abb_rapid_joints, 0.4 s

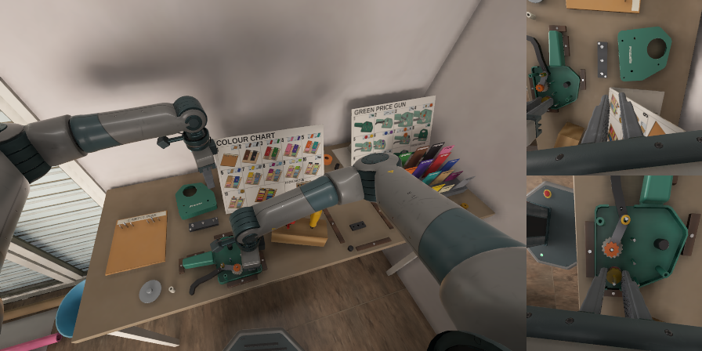R joints 65 12 -108 111 -122 79 10, 394 21 26, 1 -1 -100, 99 11 0, 26. L joints 80 33 -90 100 81 -86 0, 605 147 200, 0 0 -100, 92 38 0, 18. Torso joints 901. Base. Camera 135 -3 763, 65 -4 -76, -6 -100 0
T_ROB_R: MoveAbsJ [65.1,12.3,-108.1,111.2,-122.2,79.4,9.6], vmax, fine, tool0;
T_ROB_R: g_MoveTo 26.2;
T_ROB_L: MoveAbsJ [79.9,32.9,-90.2,100.1,80.5,-85.9,0.0], vmax, fine, tool0;
T_ROB_L: g_MoveTo 17.8;
Set_torso [901.3];
Set_base [0.0,0.0,0.0];

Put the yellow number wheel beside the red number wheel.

T_ROB_R: MoveAbsJ [65.1,12.3,-108.1,111.1,-122.2,79.3,9.5], vmax, fine, tool0;
T_ROB_R: g_MoveTo 36.2;
Set_base [0.1,0.1,0.0];
